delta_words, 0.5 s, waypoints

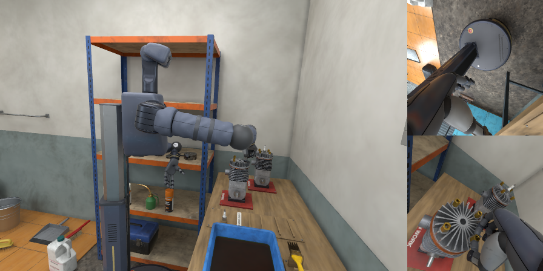R 261 345 1096, -1 100 0, 35 0 94, 2, tips 17 34 106, 19 58 107, 7 43 68, -10 40 60, -21 39 55. L -134 483 1113, 42 40 -81, 60 -80 -9, 96, tips 15 12 123, 21 -106 124, 4 -106 125, -13 -107 122, -28 -104 102. Base. Camera 602, 1 18 98, 100 -5 0

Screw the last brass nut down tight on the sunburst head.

R left 2 down 1 tipnear 1 cw 51 close 2t501506497i501495499m500501495r500501496l500501497 L away 1 B500500500
